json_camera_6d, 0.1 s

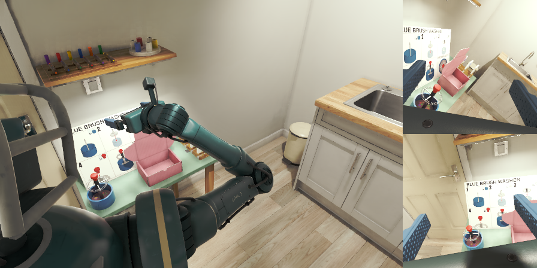R -213 -59 715, -70 -13 70, 67 -44 59, 110. L -588 99 722, 53 -44 72, 80 -2 -60, 110. Base. Camera 900, -1 -81 -58
{"right": {"position": [-0.213, -0.059, 0.715], "rotation": [-0.232, -0.886, -0.401, 0.670, -0.444, 0.594], "gripper": 0.110}, "left": {"position": [-0.588, 0.099, 0.722], "rotation": [-0.277, -0.898, -0.341, 0.800, -0.020, -0.599], "gripper": 0.110}, "base": [0.000, 0.000, 0.000]}

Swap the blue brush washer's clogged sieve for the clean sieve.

{"right": {"position": [-0.214, -0.059, 0.714], "rotation": [-0.232, -0.886, -0.401, 0.670, -0.445, 0.594], "gripper": 0.110}, "left": {"position": [-0.588, 0.099, 0.722], "rotation": [-0.278, -0.898, -0.341, 0.800, -0.020, -0.599], "gripper": 0.110}, "base": [0.005, 0.036, -0.071]}
